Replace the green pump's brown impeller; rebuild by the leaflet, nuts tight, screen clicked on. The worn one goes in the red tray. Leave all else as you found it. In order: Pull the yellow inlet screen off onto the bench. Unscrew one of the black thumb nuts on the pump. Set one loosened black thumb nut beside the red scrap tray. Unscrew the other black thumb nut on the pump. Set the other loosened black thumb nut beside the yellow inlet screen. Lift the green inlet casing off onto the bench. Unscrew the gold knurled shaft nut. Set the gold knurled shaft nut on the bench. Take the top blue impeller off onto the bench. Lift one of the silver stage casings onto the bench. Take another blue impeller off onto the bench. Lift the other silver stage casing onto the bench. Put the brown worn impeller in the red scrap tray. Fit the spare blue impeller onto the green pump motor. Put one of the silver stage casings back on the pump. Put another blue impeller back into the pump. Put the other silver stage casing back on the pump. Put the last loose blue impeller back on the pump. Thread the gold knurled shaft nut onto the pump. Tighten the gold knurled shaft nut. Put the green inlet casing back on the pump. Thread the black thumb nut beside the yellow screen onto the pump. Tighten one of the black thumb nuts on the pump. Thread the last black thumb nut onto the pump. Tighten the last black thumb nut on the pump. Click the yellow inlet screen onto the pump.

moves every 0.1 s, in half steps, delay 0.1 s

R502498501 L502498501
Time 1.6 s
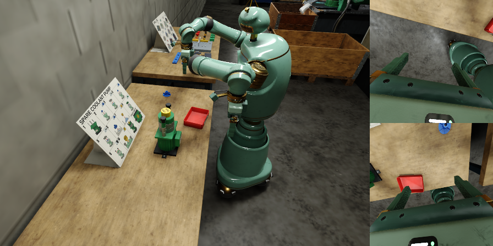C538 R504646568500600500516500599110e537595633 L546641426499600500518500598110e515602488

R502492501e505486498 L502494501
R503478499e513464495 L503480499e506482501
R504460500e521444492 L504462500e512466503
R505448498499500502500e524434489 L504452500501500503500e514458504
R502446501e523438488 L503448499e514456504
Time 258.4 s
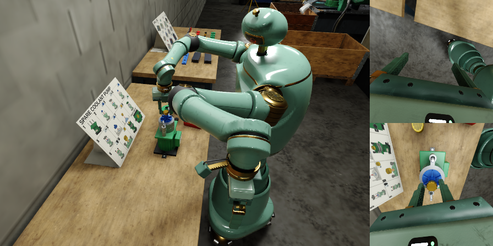C538 R478655466500600500598500521037e508592532 L527623329499600500512500599110e498587391

R503498499500382500500
R502498501500382500500
R502498501500382500500
R500500500500382500500
R500500500502396501500
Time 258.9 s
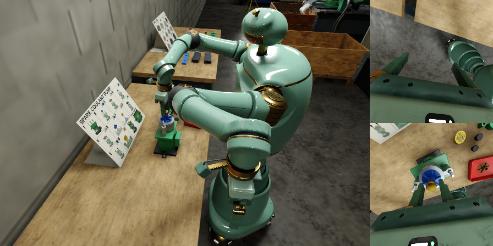C538 R478655466500600499524500597037e509588531 L527623328499600500512500599110e498587391

R502498501502420501500
R502498501500448500463
hold
R499500502500496500500
hold
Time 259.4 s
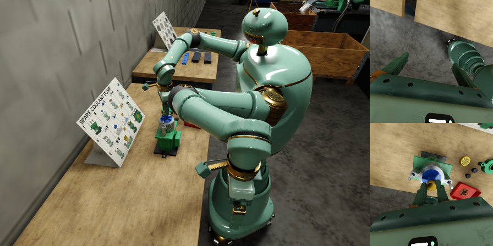C538 R478655466500600500471500596023e509587531 L528623328499600500512500599110e498587391

R499500502500520500500
R499500502500556500500
R499500502500586500500
R499500502500606500500
R499500502500616500500e497514503
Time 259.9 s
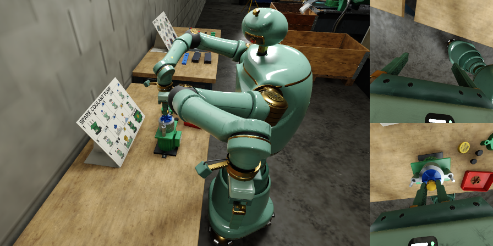C538 R478655466500600500517500599023e509587531 L528623328499600500512500599110e498587391

R499500502498620499500
R499500502498620499500
R499500502500618500500
R499500502500618500500
R497500501500618500500
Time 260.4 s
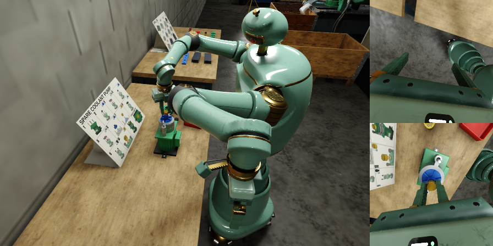C538 R478655466500600500596500527023e508590531 L528623328499600500512500599110e498587391

R497500501500618500500
R497500501500618500500e497520503
R497500501500620500500
R497500501499618502500
R497500501499618502500
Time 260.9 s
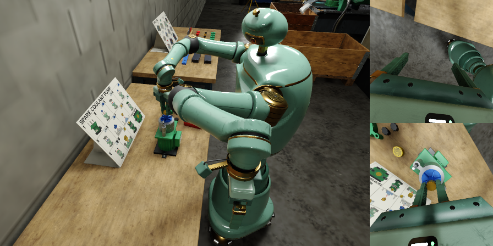C538 R479655466500600500566500425023e508594532 L528623328499600500512500599110e498587391

R497500501499618502500
R497500501500618500500
R497500501500618500500
R497500501499618502500e497526501
R497500501499620502500
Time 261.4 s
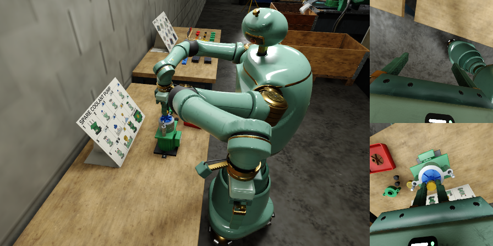C538 R479655466501600500472500404023e507598532 L528623328499600500512500599110e498587391

R497500501500620500500
R497502501500618500500
R497502501500618500500
R497502501500618500500
R497502501500618500500
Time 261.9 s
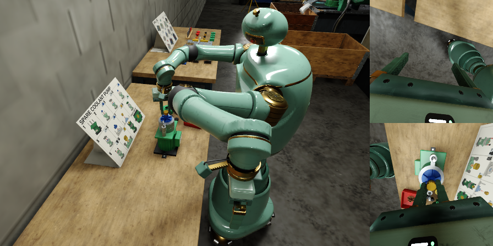C538 R478655465501600500400501495023e507604532 L528623328499600500512500599110e498587391

R497502501500618500500
R497502501500606500500e502530496
R497502501500582500500
R497502501500552500500
R497502501499522502500
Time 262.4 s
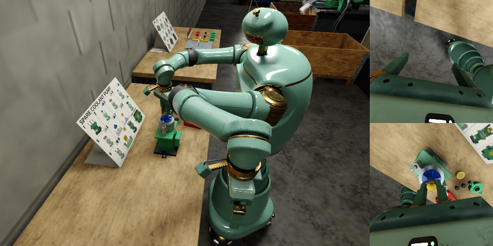C538 R478655466501600500436500577023e507611531 L528623328499600500512500599110e498587391

hold
hold
R497502501500500500513
hold
hold
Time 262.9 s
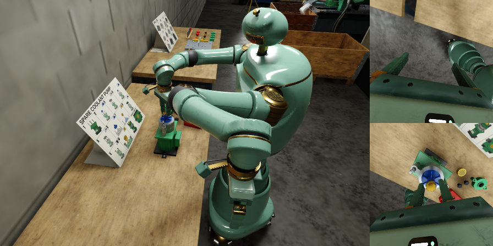C538 R478655466501600500441500581036e507612531 L528623328499600500512500599110e498587391

hold
R502498501499492502500
R502498501500456500500
R502498501500418500500
R502498501500396500500
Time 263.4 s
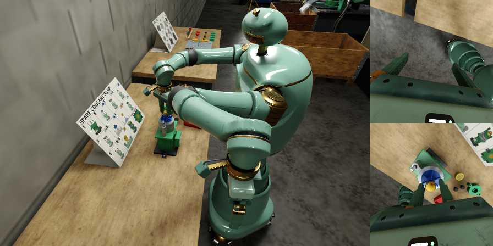C538 R478655466500600500424500565036e507611531 L527623329499600500512500599110e498587391

R502498501500386500500
R500498500500382500500
R500498500500382500500
R502498501500382500500
R502498501500382500500
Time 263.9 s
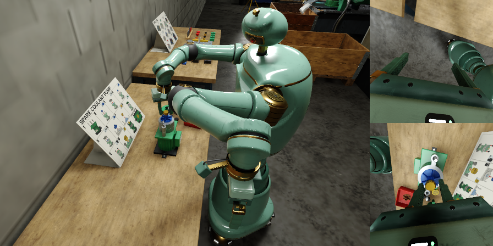C538 R478655466500600500407501463036e507603532 L527623328499600500512500599110e498587391

R502498501500382500500e502484501
R501500498500386500500
R500500500499408502500
R502498501499434502464
R502498501500464500500
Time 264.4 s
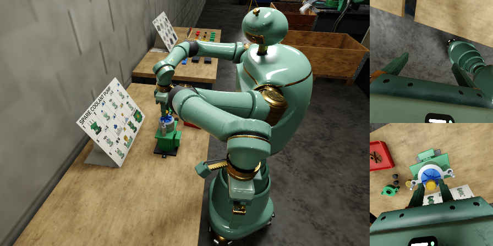C538 R478655466500600500480500402035e507598532 L528623328499600500512500599110e498587391

hold
hold
R502498501500510500500
R502498501500550500500
R502498501500594500500
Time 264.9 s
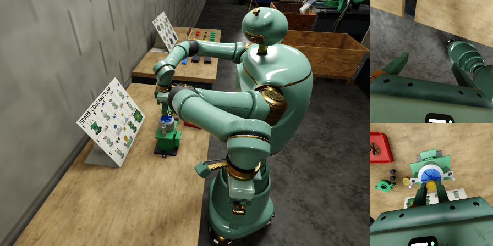C538 R478655466500600500483500402024e507598532 L527623328499600500512500599110e498587391

R502498501500614500500
R500498500500618500500
R500498500500618500500e498528499
R500498500500616500500
R500498500498608499500
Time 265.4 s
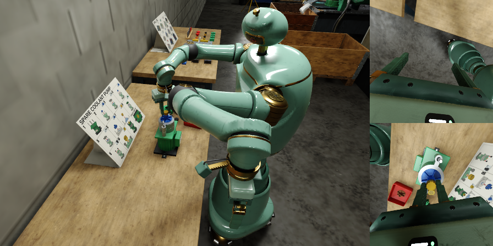C538 R478655466500600501405500468024e507603532 L528623329499600500512500599110e498587391

R498498499498598499500
R498498499500586500500
R498498499500576500500
R498498499499568502500
R496498498499562502500
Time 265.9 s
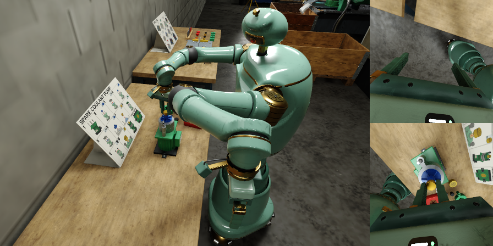C538 R479655466501600501413500548024e507608532 L528623329499600500512500599110e498587391

R498498499500560500500
R497500501500552500500
R499500502500532500500
hold
hold
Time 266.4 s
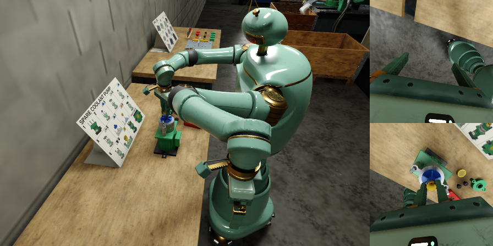C538 R478655466501600500438500579024e507611531 L528623328499600500512500599110e498587391

R499500502499504502518
hold
hold
hold
hold
hold
